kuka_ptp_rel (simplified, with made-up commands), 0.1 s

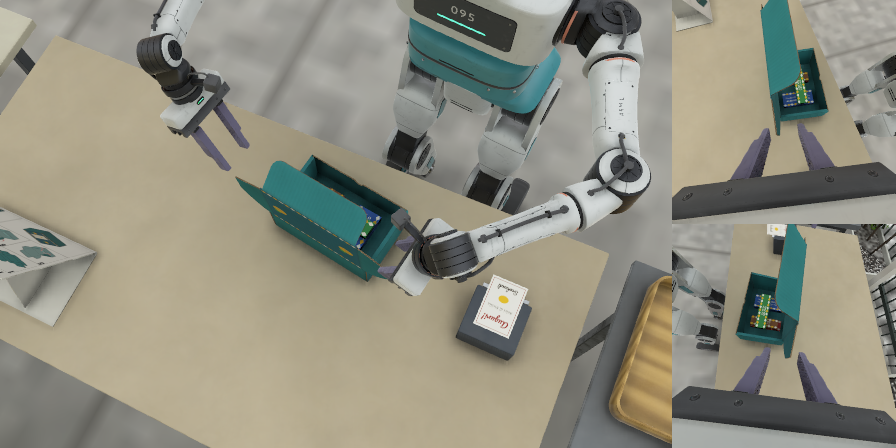R joints 91 56 -75 78 109 -90 -64, 543 -285 1050, 10 43 -90, 100 -4 9, 50. L joints 96 28 -87 64 114 -85 -55, 569 99 1032, -5 -42 -91, -100 5 3, 50. Torso joints 370. Base. Camera 908 286 2275, -26 -24 -94, -52 85 -7

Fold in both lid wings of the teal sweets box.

R: PTP_REL {A1 -0.47, A2 -1.32, A3 -0.36, A4 -1.64, A5 -0.02, A6 -0.68, A7 0.17}
L: PTP_REL {A1 0.03, A2 0.10, A3 0.02, A4 0.18, A5 -0.01, A6 0.02, A7 0.09}
